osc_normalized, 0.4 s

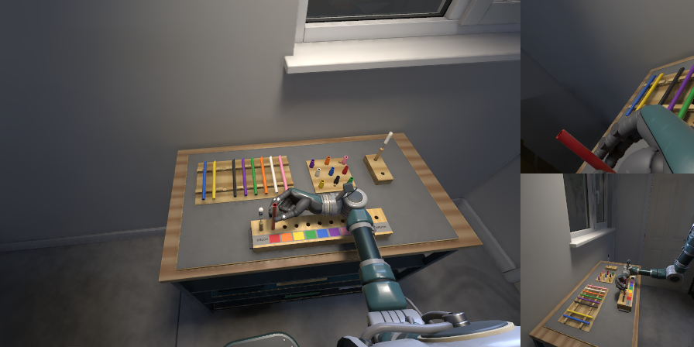R 422 -112 131, -44 89 -13, 90 44 2, 6, tips 15 36 125, 24 57 126, 6 57 126, -10 43 56, -22 41 51. Base. Head -10 52. Camera 126 -17 716, 60 -11 -79, -17 -98 0

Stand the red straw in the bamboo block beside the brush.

[-0.001, 0.000, -0.020, 0.000, 0.000, 0.000, 1.00, -0.002, -0.015, 0.005, 0.001, 0.005, 0.008, 0.000, 0.000, 0.000, 0.000, 0.000, 0.000, 0.000, 0.000, 0.000, 0.000, 0.000, 0.000, 0.000, 0.000]
